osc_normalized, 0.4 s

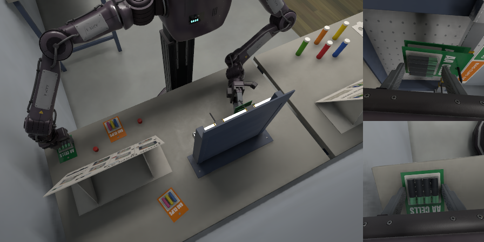R 187 -735 817, -12 0 -99, 2 100 0, 67. L 446 23 939, 88 -47 5, -5 0 100, 70. Base. Camera 770 -410 1828, -39 19 -90, 44 90 0

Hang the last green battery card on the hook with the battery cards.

[-0.002, 0.001, 0.003, 0.004, 0.003, 0.000, -0.11, 0.000, 0.000, 0.000, 0.000, 0.000, 0.000, -0.27, 0.000, 0.000, 0.000]
